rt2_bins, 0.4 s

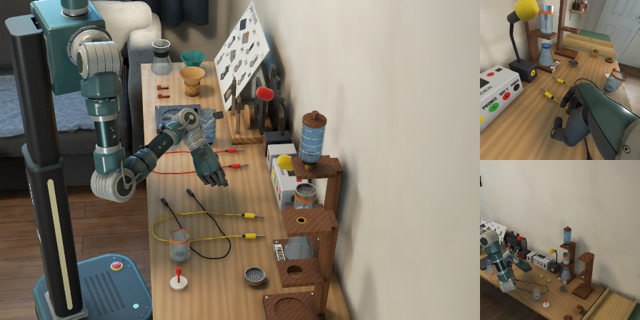R 396 -261 842, 47 -13 -87, -24 -97 2, 11, tips 17 28 106, 18 65 108, 6 43 74, -10 40 66, -21 39 59. Base. Camera -358 -1776 2175, 38 71 -59, 90 -44 4

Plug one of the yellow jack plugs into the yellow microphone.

0 138 79 112 128 133 74 220 128 128 128 128 128 128 128 128 128 128 128 128 128 128 128 128 128 128
